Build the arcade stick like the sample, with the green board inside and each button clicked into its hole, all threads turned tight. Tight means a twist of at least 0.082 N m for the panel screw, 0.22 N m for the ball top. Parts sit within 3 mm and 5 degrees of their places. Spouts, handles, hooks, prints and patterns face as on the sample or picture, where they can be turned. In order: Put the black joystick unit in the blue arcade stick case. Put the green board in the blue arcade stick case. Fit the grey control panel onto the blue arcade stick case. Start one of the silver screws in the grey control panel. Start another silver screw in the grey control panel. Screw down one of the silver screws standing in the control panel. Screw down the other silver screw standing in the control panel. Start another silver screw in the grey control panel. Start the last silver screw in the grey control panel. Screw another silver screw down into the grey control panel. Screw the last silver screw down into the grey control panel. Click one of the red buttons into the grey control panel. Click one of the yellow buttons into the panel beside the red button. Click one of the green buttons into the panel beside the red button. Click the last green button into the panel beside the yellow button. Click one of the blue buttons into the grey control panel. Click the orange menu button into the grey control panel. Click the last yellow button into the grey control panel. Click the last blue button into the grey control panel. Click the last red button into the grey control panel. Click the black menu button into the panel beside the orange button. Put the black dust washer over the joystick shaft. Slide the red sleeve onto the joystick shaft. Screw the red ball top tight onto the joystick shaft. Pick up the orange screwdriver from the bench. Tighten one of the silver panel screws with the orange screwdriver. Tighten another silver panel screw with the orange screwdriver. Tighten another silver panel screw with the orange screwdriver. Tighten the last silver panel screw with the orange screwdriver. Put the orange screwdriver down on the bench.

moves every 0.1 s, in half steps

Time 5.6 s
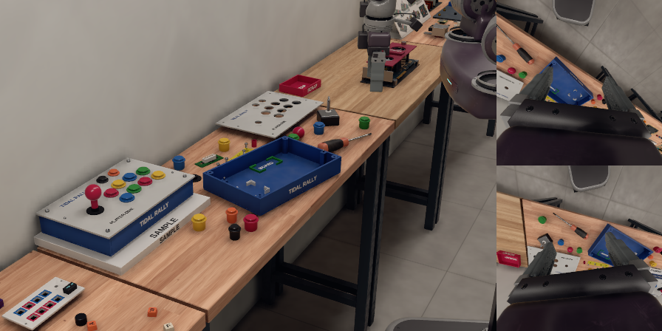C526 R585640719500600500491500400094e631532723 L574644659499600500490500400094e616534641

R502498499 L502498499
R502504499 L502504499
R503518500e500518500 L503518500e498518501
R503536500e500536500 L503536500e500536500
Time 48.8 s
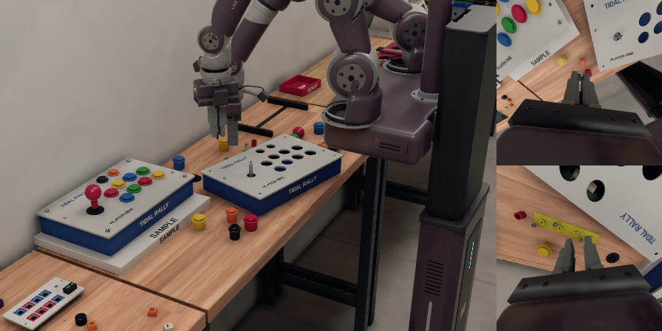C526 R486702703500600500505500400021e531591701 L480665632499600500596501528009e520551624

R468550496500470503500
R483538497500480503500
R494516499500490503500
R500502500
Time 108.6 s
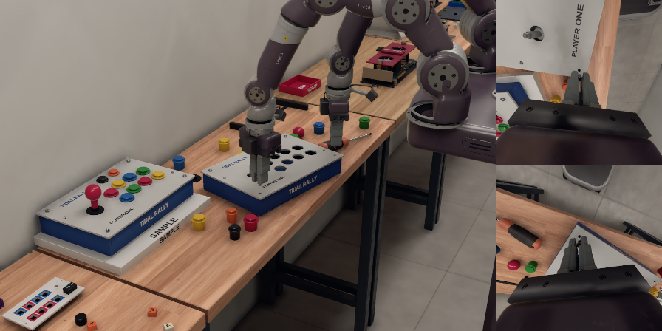C526 R557696686500600500500500400008e589578689 L504697634499600500570501428008e541580626

R500522500 L500520500
R503522500 L502522499
R504518502 L503518500
R501512502 L504512502
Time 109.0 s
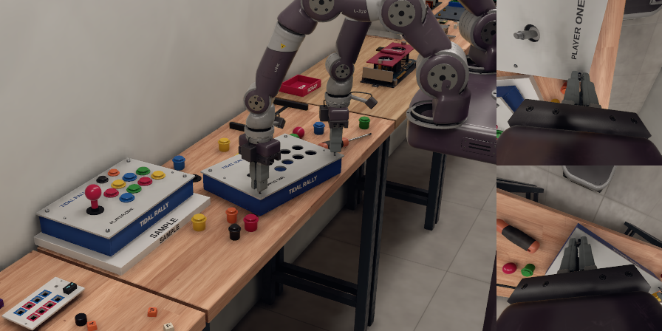C526 R556700686500600500500501400008e587581689 L504702634499600500570501428008e539584626

R503508500 L503506500
R503506500 L503504500
R503504500 L503502500
R503502500 L503502500
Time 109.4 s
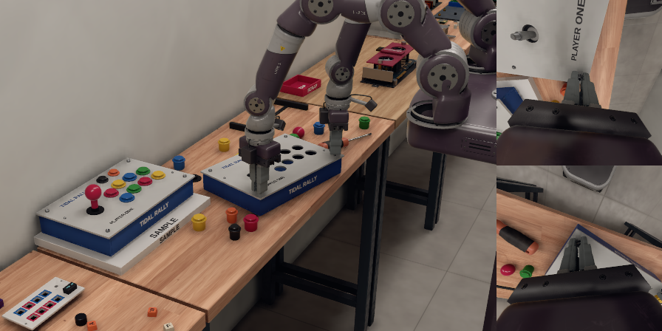C526 R556702686499600500500500400008e587583689 L504703634499600500570501428008e539585626

R503502500 L503502500
R503502500 L503502500
hold
hold
hold
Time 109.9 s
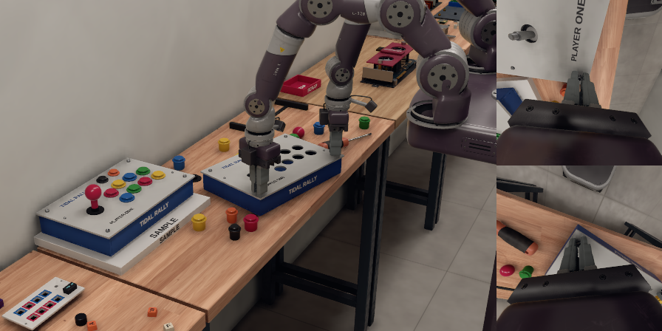C526 R556702686499600500500500400008e586583689 L504704634499600500570501428008e538586627

R503504500 L503502500
R503506500500508500500 L503506500500506500500
R503504500500544500500 L501504502500542500500
R503502500498584501500 L501500502500582500500
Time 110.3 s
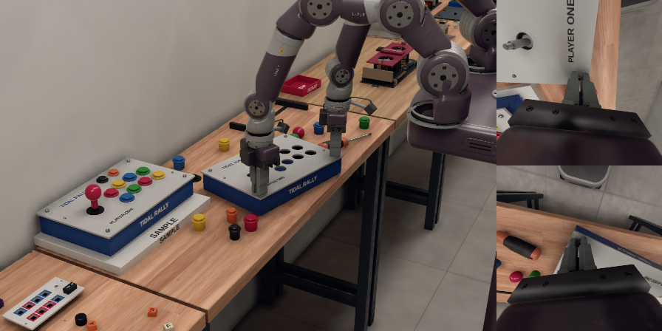C526 R556703686499600501479501402008e586584689 L504705634499600500554500416008e538586627

R503502500498604501500 L501500502500602500500
R503502500500610500500 L501500502500606500500
R503502500500610500500 L501500502500606500500
R503502500498610501500 L501500502498606501500
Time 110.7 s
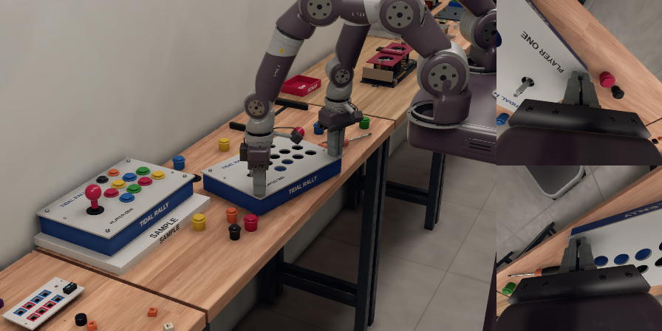C526 R556703686499600501416500446008e586584689 L504705634499600500481500402008e538586627

R503502500498610501500 L501500502500606500500
R503502500500610500500 L501500502500606500500
R503502500500610500500 L501500502501606502500
R503502500500610500500 L501500502501606502500
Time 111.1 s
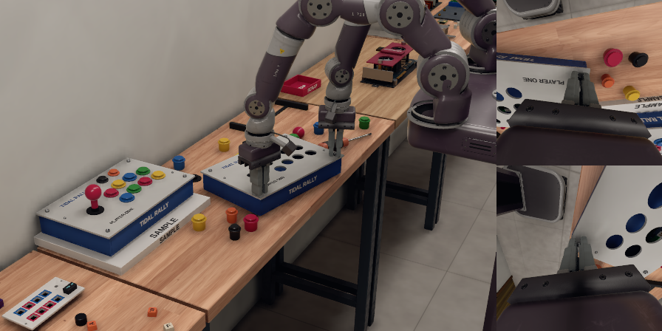C526 R556703686500600501402500522008e586584689 L504705634499600501418500443008e538586627

R503502500500612500500 L501500502498606501500
R503502500498610501500 L501500502498606501500
R503502500498610501500 L502500503500606500500
R503502500500604500500 L502500503501606502500
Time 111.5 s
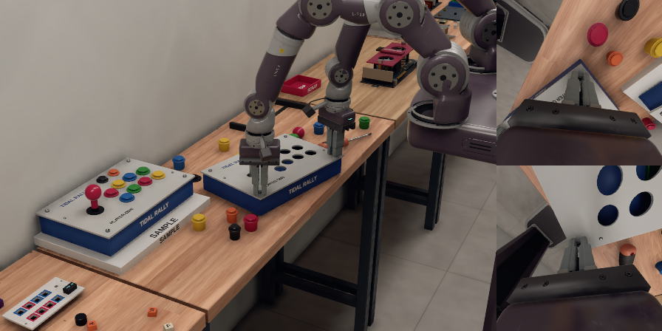C526 R556703686500600500448500585008e586584689 L504705634499600500401499515008e538586627

R503502500500566500500 L501500502501608502500
R503502500500526500500 L501500502500606500500
L501500502500606500500
L501500502500606500500
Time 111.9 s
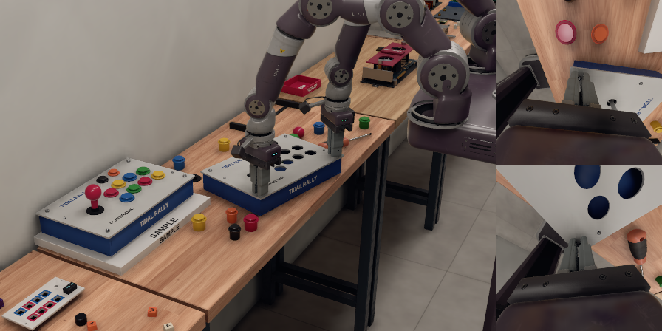C526 R556703686500600500466500594008e586584689 L504705634500600500440500580008e538586627

L503500500500606500500
L503500500501600502500
L501500502501564502500
L501500502500526500500
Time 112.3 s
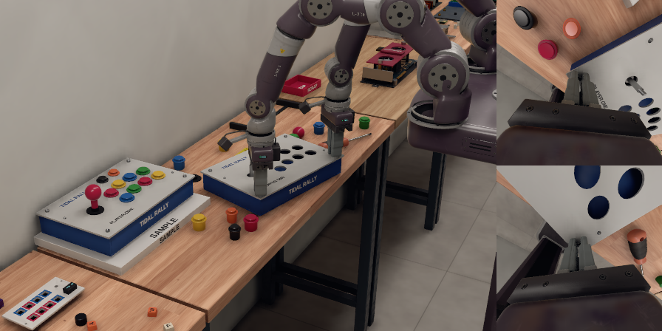C526 R556703686500600500466500594008e586584689 L505705634499600500492500600008e538586627

hold
hold
R503502500500454500510 L501500502500454500510
R503502500500408500509 L501500502500408500509
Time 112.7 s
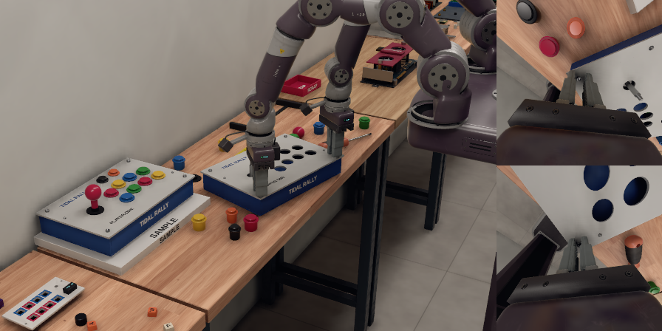C526 R556703686500600500446500584018e586584689 L504705634500600500472500596018e538587627

R503502500500388500500 L501498502501390502500
R503498500500388500500 L503496500501390502500
R503498500500388500500 L504496499500388500500
R503498500500388500500 L504498499500388500500
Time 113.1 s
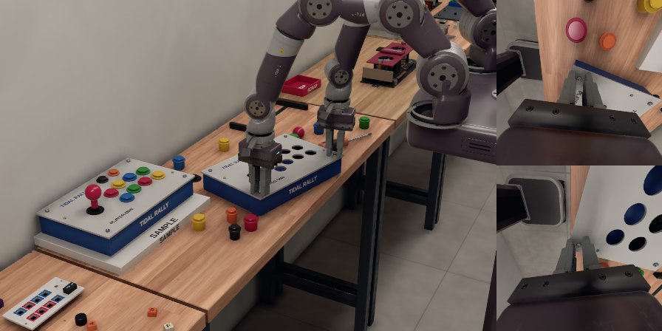C526 R556703686500600501402500518017e586584689 L504705634499600500411499545017e538586627

R503498500500388500500 L503498500500388500500
R503498500500388500500 L503498500500388500500
R503498500500388500500 L501496502500390500500
R503498500500386500500 L503496500500390500500
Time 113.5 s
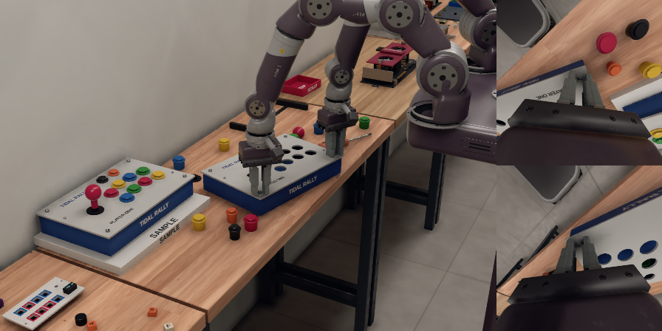C526 R556703686499600501420500440017e586584689 L504705634499600500406499466017e538586627

R503498500500386500500 L503498500500388500500
R504498502500388500500 L503498500500388500500
R501498502500388500500 L503498500500388500500
R501498502500388500500 L503498500500388500500
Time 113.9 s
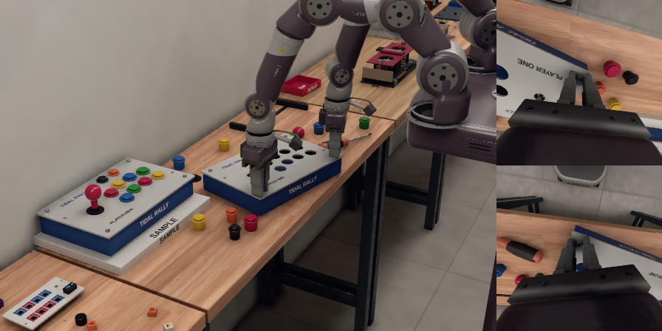C526 R556703686499600500490500401017e586584689 L504705634499600500461499408017e538586627

R503498500500388500500 L503498500500388500500
R503498500500388500500 L503498500500390500500
R503498500500388500500 L503496500501390502500
R503498500500388500500 L503496500501388502500
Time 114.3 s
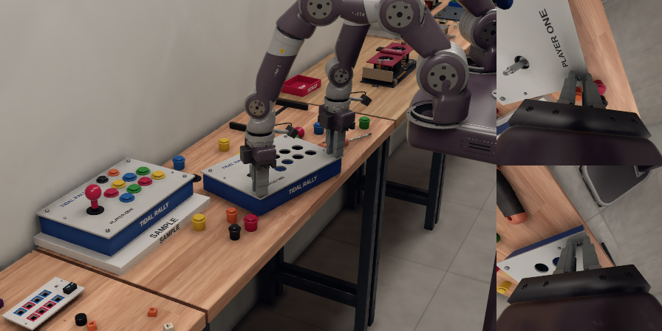C526 R556703686500600500566500425017e586584689 L504705634499600500540500408017e538586627

R503498500500388500500 L501498502500388500500
R503498500500388500500 L503498500500388500500
R503500500501388502500 L503498500500388500500
R504498502501388502500 L503498500500388500500
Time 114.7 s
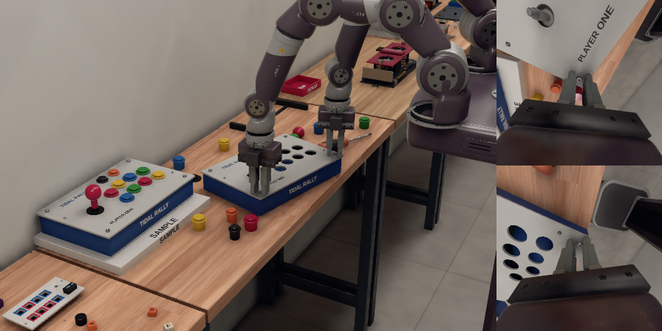C526 R556703686500600500600500497017e586584689 L504705634500600500594500467017e538586627

R504498502500386500500 L503498500500388500500
R503498500500388500500 L501496502501390502500
R503498500500388500500 L501496502501390502500
R503498500500388500500 L503498500500388500500
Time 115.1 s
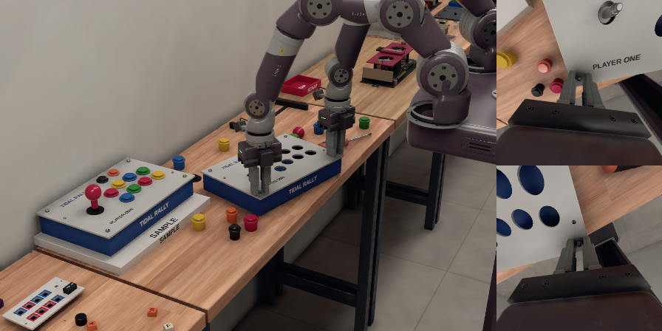C526 R556703686500600500570500571017e586584689 L504704634499600500589500546017e538586627

R503498500500388500500 L503498500500388500500
R503498500500394500500 L503498500500396500500
R503498500500432500500 L503496500500434500500
hold
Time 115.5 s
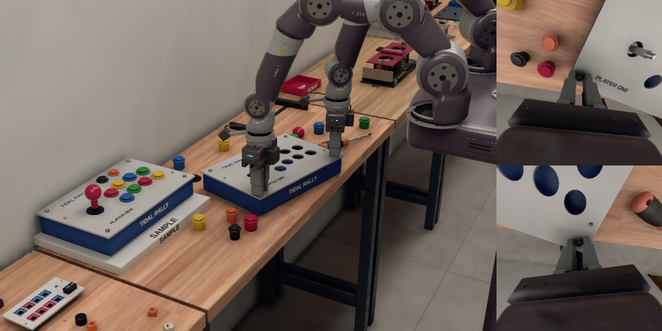C526 R556703686500600500517500599017e586584689 L504704634499600500547500588017e538586626

L503498500498496501500
hold
hold
R501498502498546501483 L503498500500546500483
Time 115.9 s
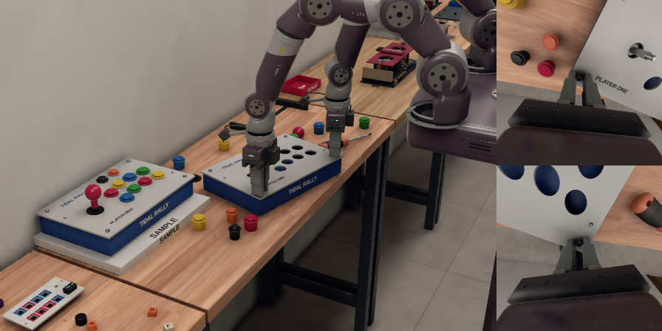C526 R556703686500600500520500598016e586584689 L504704634499600500550501587017e538586627

R503498500498592501500 L503498500500592500500
R503500500500610500500 L503498500500610500500
R503500500502612499500 L503498500500612500500
R503500500500612500500 L502498499500612500500
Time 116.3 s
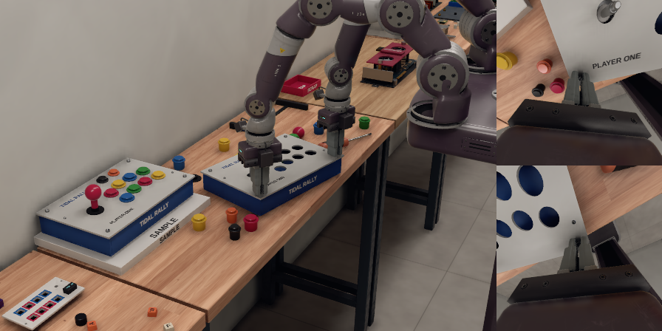C526 R556703686500600500584500554008e586584689 L504704634499600500597501525008e538586627

R503498500501612502500 L502498499500612500500
R503498500500612500500 L502498499500612500500
R503500500500614500500 L502498499500612500500
R503498500500614500500 L502498499498612501500
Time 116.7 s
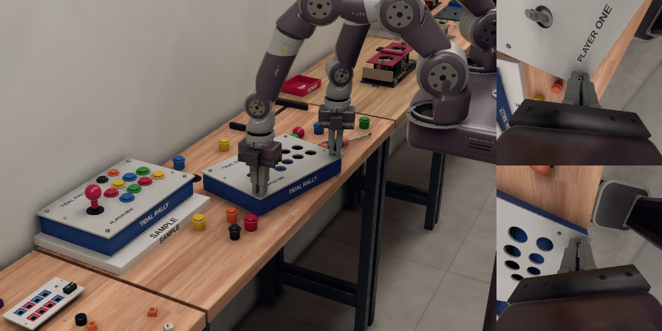C526 R556703686500600500597500474008e586584689 L504704634499600500584501446008e538586626

R503498500500612500500 L502498499498610501500
R503498500500612500500 L502498499500610500500
R501500502500612500500 L502498499500612500500
R501498502500612500500 L502498499498612501500
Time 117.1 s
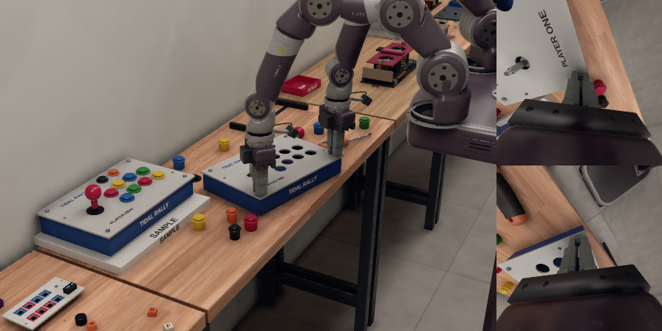C526 R556703686500600500547500412008e586584689 L504705634499600500518501402008e538586626

R501498502500612500500 L500498500498612501500
R501498502500612500500 L500498500498612501500
R501500502500612500500 L502498499498612501500
R501498502500612500500 L502498499498612501500
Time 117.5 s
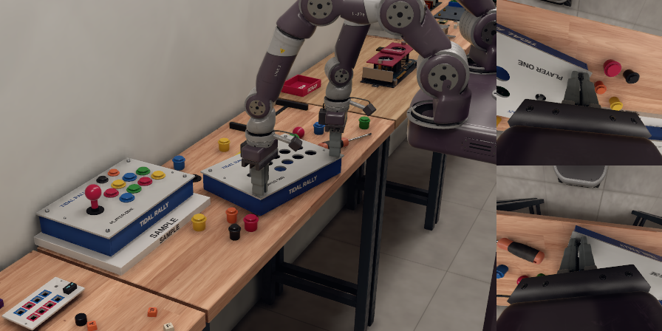C526 R556703686500600500468500405008e586584689 L504705634499600500441500420008e538586627

R501498502500612500500 L502498499500612500500
R501498502500614500500 L502498499500610500500
R502500503501614502500 L502498499498610501500
R502498503501612502500 L502498499498612501500
